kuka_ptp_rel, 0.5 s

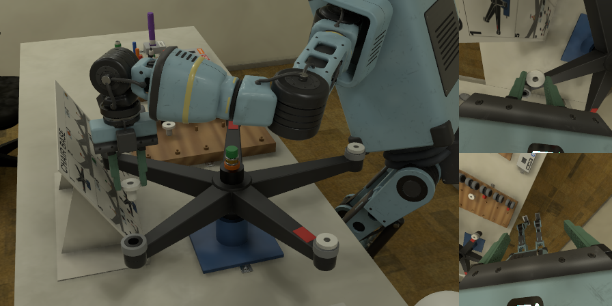R joints 140 35 -73 101 -60 115 -104, 402 -159 454, 0 0 -100, 0 -100 0, 110. L joints 124 107 -91 87 82 -102 -63, 247 724 214, -8 6 -99, -67 -75 1, 36. Torso joints 432. Base. Camera -366 1385 803, 44 -73 -52, -86 -52 0

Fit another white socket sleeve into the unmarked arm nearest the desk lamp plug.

R: PTP_REL {A1 -0.02, A2 0.01, A3 -0.01, A4 -0.03, A5 -0.02, A6 0.00, A7 -0.05}
L: PTP_REL {A1 -2.81, A2 1.23, A3 1.91, A4 -11.18, A5 -3.17, A6 2.43, A7 -12.62}
L: GRIP(29.9)
